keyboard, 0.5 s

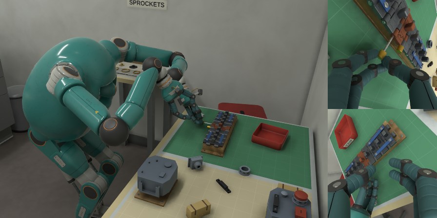R 114 541 1044, 64 77 -6, -69 54 -48, 22, tips 0 -20 145, 12 19 147, -12 19 147. L 174 640 1153, 49 70 -51, 16 -65 -74, 0, tips 0 7 144, 12 -14 147, -12 4 143. Base. Camera 675, 1 45 89, 100 -2 0

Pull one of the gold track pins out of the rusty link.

L> a3 f1 w2 thumb 0 0 1 index 0 0 -1
